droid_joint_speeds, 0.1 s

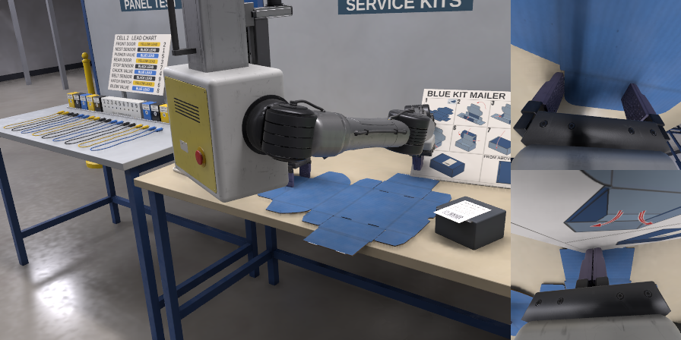R joints 78 -2 -86 43 75 -71 15, 688 37 849, 20 12 -97, 51 -86 0, 0. L joints 73 61 -99 129 71 -77 5, 362 257 814, -4 -1 -100, -90 -43 4, 94. Torso joints 279. Base. Camera -487 -1092 1416, 43 84 -33, 88 -48 -7

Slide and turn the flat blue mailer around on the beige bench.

[0.00, -0.01, 0.00, -0.02, 0.00, 0.00, -0.01, 0.95, -0.01, -0.02, 0.00, 0.01, -0.01, -0.01, 0.04, 0.00, 0.000, 0.000, 0.000, 0.00]
